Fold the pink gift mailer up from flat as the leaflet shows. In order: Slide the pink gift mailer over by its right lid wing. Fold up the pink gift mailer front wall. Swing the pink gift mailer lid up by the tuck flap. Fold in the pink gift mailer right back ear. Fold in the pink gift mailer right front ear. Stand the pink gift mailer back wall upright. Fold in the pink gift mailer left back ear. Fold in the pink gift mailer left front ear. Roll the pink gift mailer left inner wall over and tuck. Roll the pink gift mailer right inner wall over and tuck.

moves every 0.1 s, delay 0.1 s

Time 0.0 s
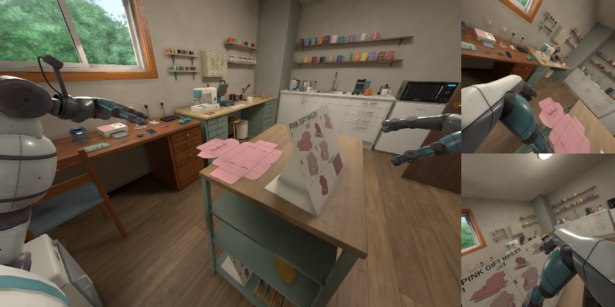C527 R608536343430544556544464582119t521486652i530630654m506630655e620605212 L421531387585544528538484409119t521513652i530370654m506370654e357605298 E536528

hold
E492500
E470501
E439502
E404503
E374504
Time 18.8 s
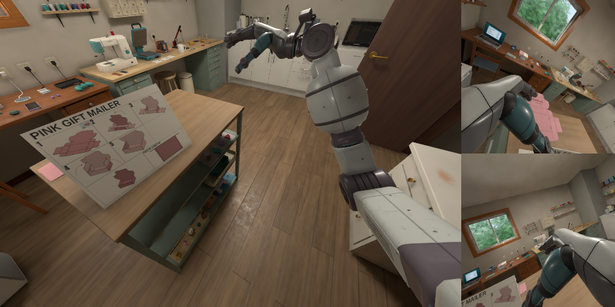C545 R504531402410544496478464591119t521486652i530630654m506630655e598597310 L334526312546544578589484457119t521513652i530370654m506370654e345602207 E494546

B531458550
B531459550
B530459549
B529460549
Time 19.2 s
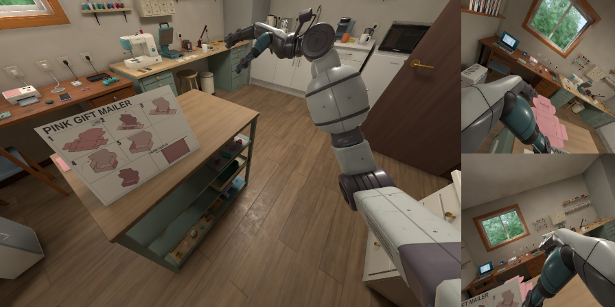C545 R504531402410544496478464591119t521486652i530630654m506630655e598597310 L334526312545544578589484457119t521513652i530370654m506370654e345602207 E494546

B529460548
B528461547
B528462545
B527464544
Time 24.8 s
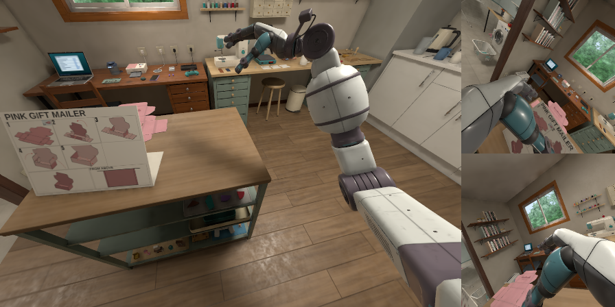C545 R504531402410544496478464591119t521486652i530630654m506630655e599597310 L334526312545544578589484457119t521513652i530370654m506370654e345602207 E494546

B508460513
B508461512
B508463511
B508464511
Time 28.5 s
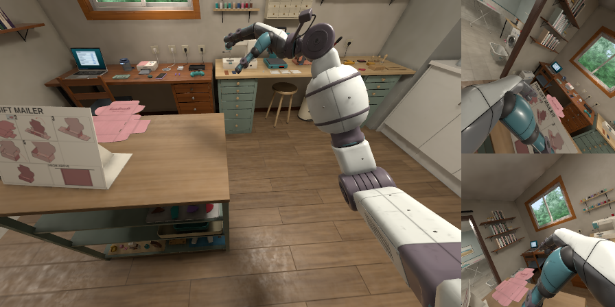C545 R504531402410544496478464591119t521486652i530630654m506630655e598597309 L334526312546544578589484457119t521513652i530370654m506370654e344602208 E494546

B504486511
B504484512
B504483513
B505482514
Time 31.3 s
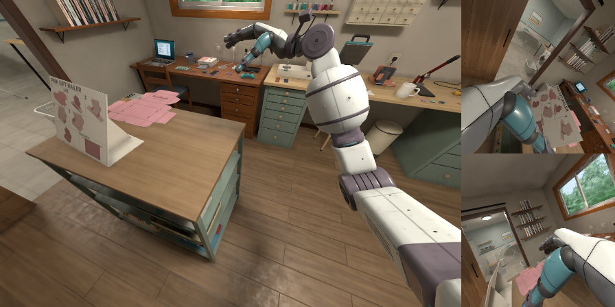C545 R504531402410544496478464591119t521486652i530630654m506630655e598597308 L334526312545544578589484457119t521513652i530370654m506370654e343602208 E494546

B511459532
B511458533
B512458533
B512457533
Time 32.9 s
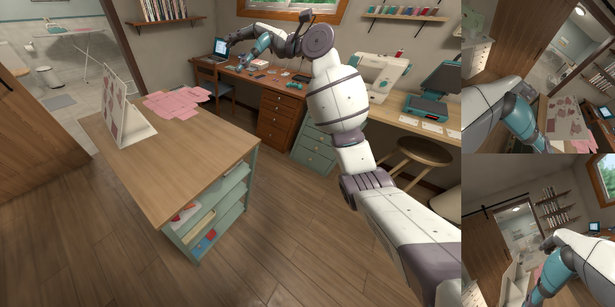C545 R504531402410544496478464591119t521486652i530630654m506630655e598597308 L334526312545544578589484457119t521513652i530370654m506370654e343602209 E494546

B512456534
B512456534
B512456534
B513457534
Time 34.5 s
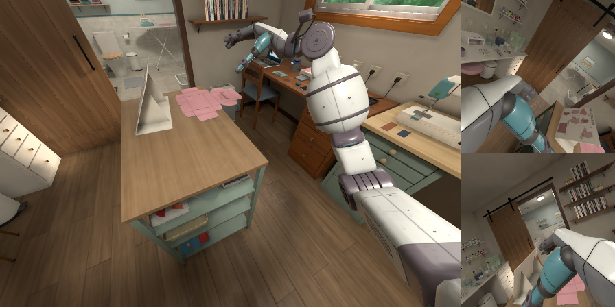C545 R504531402410544496478464591119t521486652i530630654m506630655e598597308 L334526312545544578589484457119t521513652i530370654m506370654e343602208 E494546

B510464528
B510465527
B509466527
B509467526
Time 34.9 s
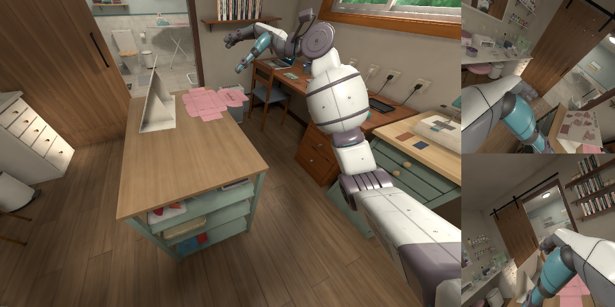C545 R504531402410544496478464591119t521486652i530630654m506630655e598597308 L334526312545544578589484457119t521513652i530370654m506370654e343602208 E494546

B508467525
B508468524
B508470524
B508471523
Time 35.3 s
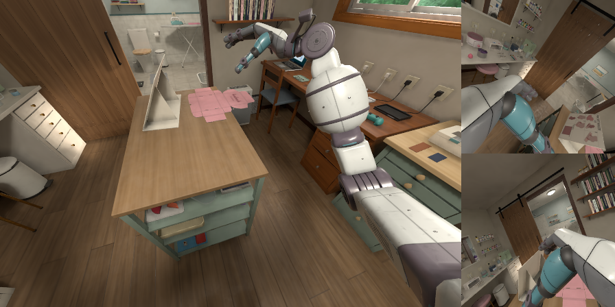C545 R504531402410544496478464591119t521486652i530630654m506630655e598597309 L334526312545544578589484457119t521513652i530370654m506370654e343602208 E494546

B508472522
B507473521
B507474520
B507475519
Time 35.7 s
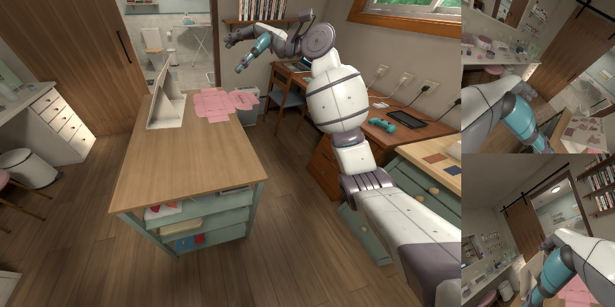C545 R504531402410544496478464591119t521486652i530630654m506630655e598597309 L334526312545544578589484457119t521513652i530370654m506370654e344602208 E494546

B506476519
B506477518
B506478517
B505479516
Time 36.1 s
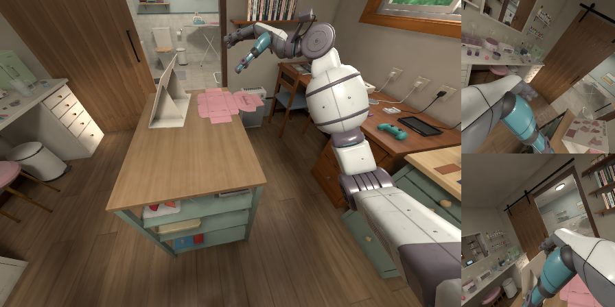C545 R504531402410544496478464591119t521486652i530630654m506630655e598597309 L334526312545544578589484457119t521513652i530370654m506370654e344602208 E494546

B505481515
B505482514
B504484513
B504485512
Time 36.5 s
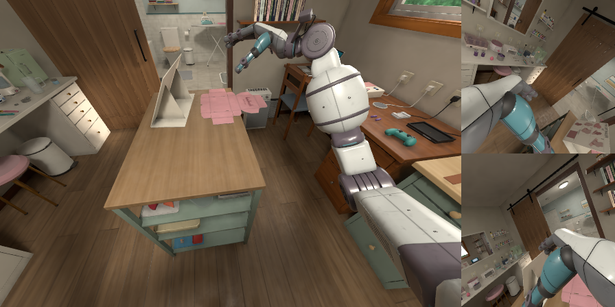C545 R504531402410544496478464591119t521486652i530630654m506630655e598597309 L334526312545544578589484457119t521513652i530370654m506370654e344602208 E494546

B503486510
B503487509
B503489509
B503490508
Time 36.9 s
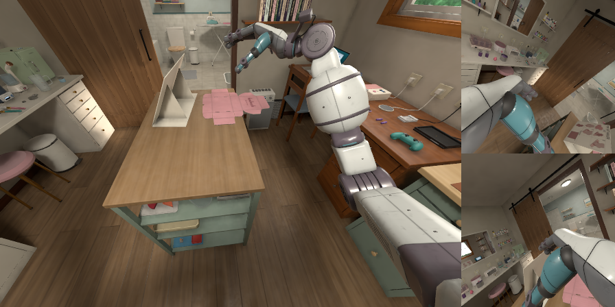C545 R504531402410544496478464591119t521486652i530630654m506630655e598597309 L334526312545544578589484457119t521513652i530370654m506370654e344602208 E494546

B502491507
B502493506
B502494505
B501495503
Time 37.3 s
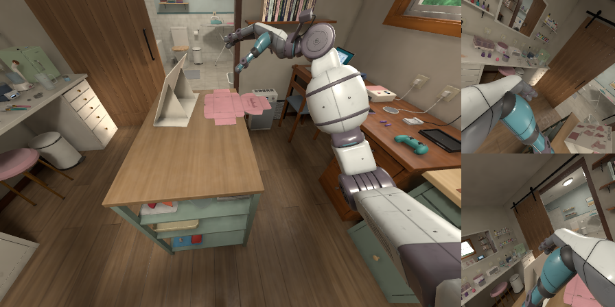C545 R504531402410544496478464591119t521486652i530630654m506630655e598597310 L334526312545544578589484457119t521513652i530370654m506370654e344602207 E494546

B500497502
hold
hold
hold
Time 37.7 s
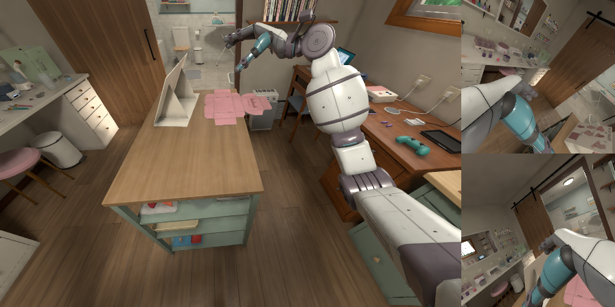C545 R504531402410544496478464591119t521486652i530630654m506630655e598597310 L334526312545544578589484457119t521513652i530370654m506370654e345602207 E494546

hold
hold
hold
hold
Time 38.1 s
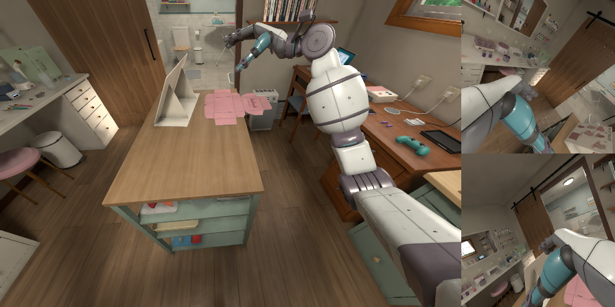C545 R504531402410544496478464591119t521486652i530630654m506630655e598597310 L334526312545544577589484457119t521513652i530370654m506370654e345602207 E494546

hold
R499505507502502501500t500501500i500499500m500499500
R499512516504504502500t500504501i500496501m500495500
R499524531507507503500t500508501i500492501m500492500
R500533542510510504500t500510501i500490501m500490500
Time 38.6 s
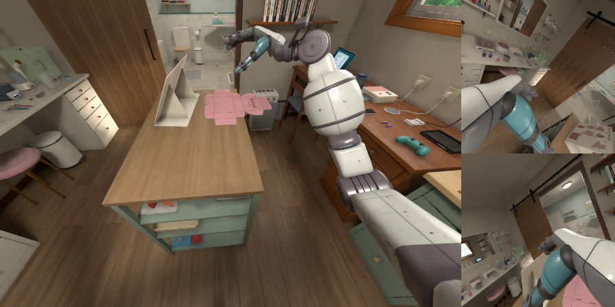C545 R503534407410543501482460590118t521489652i530627654m506627654e597599309 L334526312545544578589484457119t521513652i530370654m506370654e345602207 E494546

R501543548512513504500t500511500i500489500m500489500
R503547549513515503500t500511500i500490500m500489500
R506551546514517501500t500511500i500490500m500489500
R510554543515518499500t500511500i500490500m500489500
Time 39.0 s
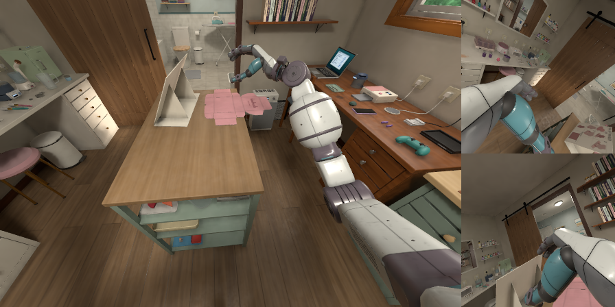C545 R505550427410537523499445584090t522503653i530613655m506614654e589608306 L334526312545544577589484457119t521513652i530370654m506370654e345602207 E494546

R514556539515519498500t500511500i500489500m500489500
R518557536516519496500t500511500i500490500m500489500
R523556531515520494500t500511500i500489500m500488500
R527552525514519494500t500501500i500499500m500499500
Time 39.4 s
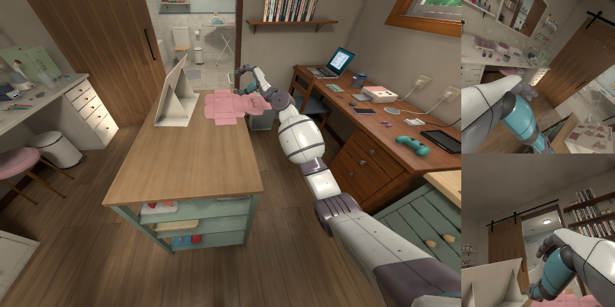C545 R512572443421533552515429568064t522516653i530600655m506600655e583618300 L334526312545544577589484457119t521513652i530370654m506370654e345602207 E494546

R526541517511516495500t501512499i500491499m500496499
R524531511507512496500t500499500i500498500m500498500e533490496
R521522506504508497500t500503500i500496500m500495500e533486499
R521519504502506497500t500504500i500496500m500499500e525490498
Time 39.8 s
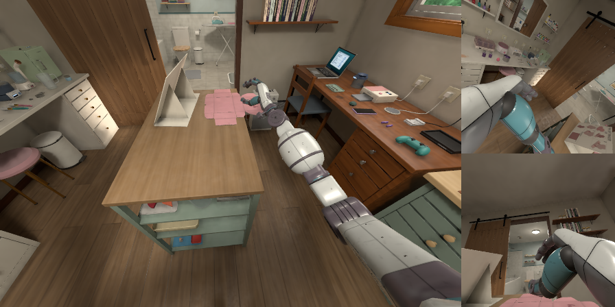C545 R523587450436530571523419555051t522522653i530593655m506595654e590619295 L334526312545544577589484457119t521513652i530370654m506370654e345602207 E494546

R518521502502506496500t501518497i500488498m500496499e513498494
R519524501503507494500t500501500i500501500m500499500
R527532495508508490500i500504500e526493490
R534540488512507486500i500507501e537488488
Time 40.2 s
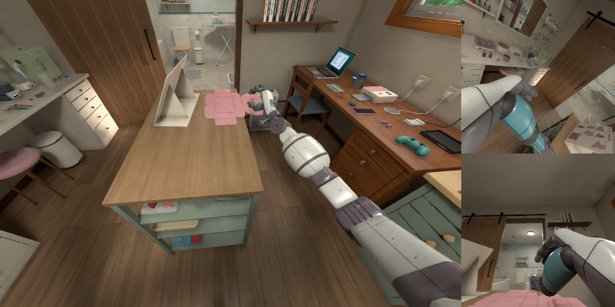C545 R531596451445531578522416549040t522530652i530588654m506592654e598616294 L334526312545544578589484457119t521513652i530370654m506370654e345602207 E494546

R539544484515507484500e537488487
R537545484515506484500
R529540490513505486500
R519534499510504489500
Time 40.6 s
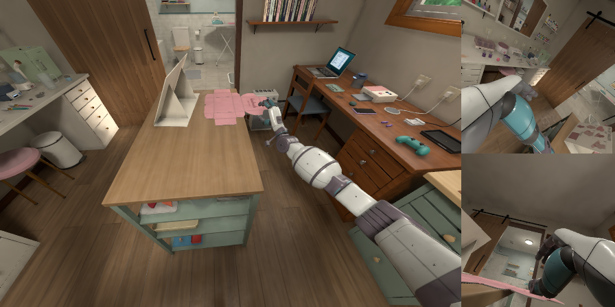C545 R546614445460525588506405530049t522524653i530593655m506593654e610612288 L334526312545544578589484457119t521513652i530370654m506370654e345602207 E494546

R506524511506503494500
R497517519502501497500
R494508519
R496505513
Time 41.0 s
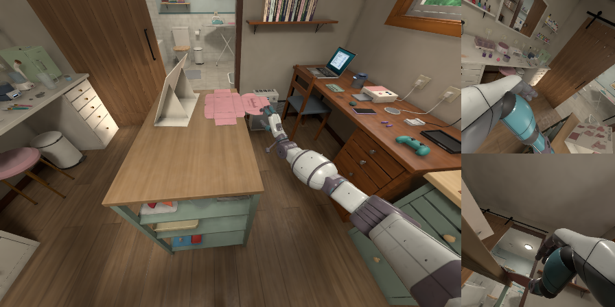C545 R549623449464521591498403522049t522524653i530593655m506593654e608612291 L334526312545544578589484457119t521513652i530370654m506370654e345602207 E494546

R497503506500501500500
hold
R500500500
hold
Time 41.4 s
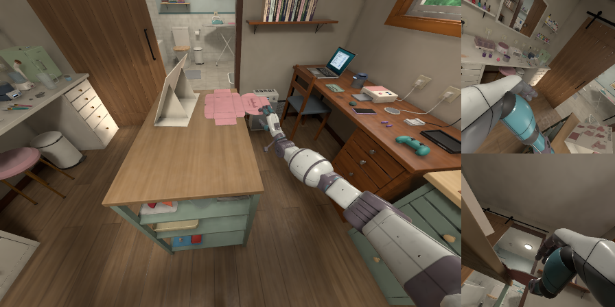C545 R548624452465521591499402522049t522524653i530593655m506593654e604611295 L334526312545544577589484457119t521513652i530370654m506370654e345602207 E494546

R500500501t500502500i500498500m500499500
R497501507t500505500i500495500m500495500
R494501514i500495500
R492501518t500504500i500495500m500495500
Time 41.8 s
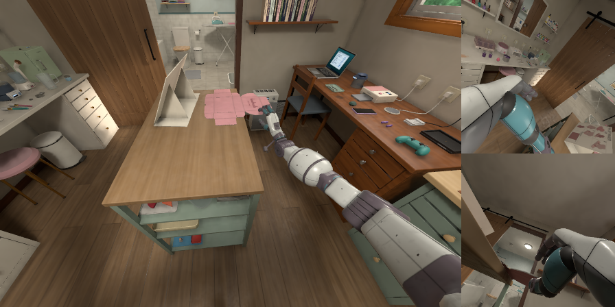C545 R548624453465521591498403522043t522526653i530590655m506590654e603611296 L334526312545544578589484457119t521513652i530370654m506370654e345602207 E494546

R492501518t500504500i500495500m500495500
R493501518i500495500m500495500
R493501517t499503500i500495500m500495500
R495499514t499504500i500495500m500495500
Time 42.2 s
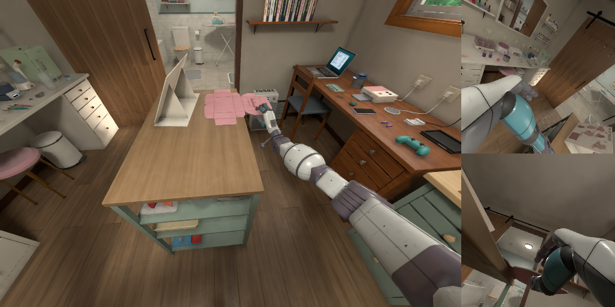C545 R545624461465521591499402522033t522530653i530584655m506584654e596608303 L334526312545544577589484457119t521513652i530370654m506370654e345602207 E494546

R496499509i500495500m500495500
R497498507t500504500i500495500m500495500
R498498506t500504500i500495500m500495500
R498498504t500504500i500494500m500495500
